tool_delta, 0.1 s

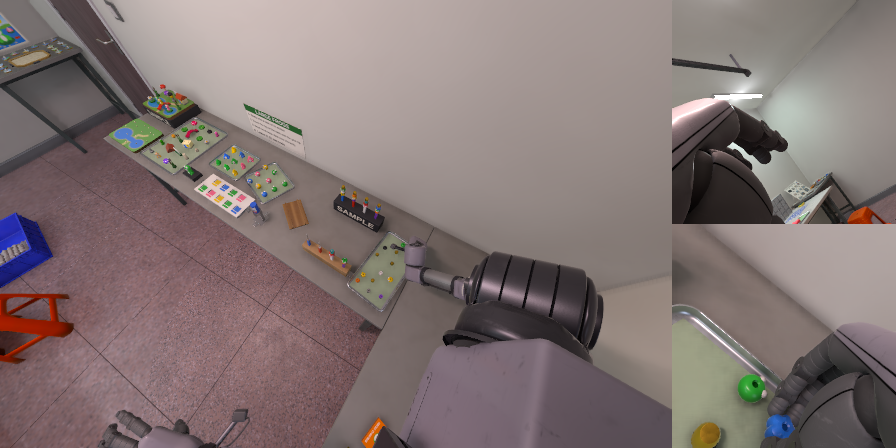R 333 957 407, 0 100 0, 55 0 84, 15, tips 15 32 124, 22 62 125, 5 63 125, -12 42 57, -27 39 52. L -378 599 -125, -77 61 19, 58 79 -19, 96, tips 15 12 123, 26 -105 124, 5 -106 125, -16 -106 122, -40 -102 103. Base. Camera 983, 0 87 50, 100 0 0

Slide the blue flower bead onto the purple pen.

R517481480500500495485t501510497i500496499m500496499r500500500l500501499 L500500500 B500500500
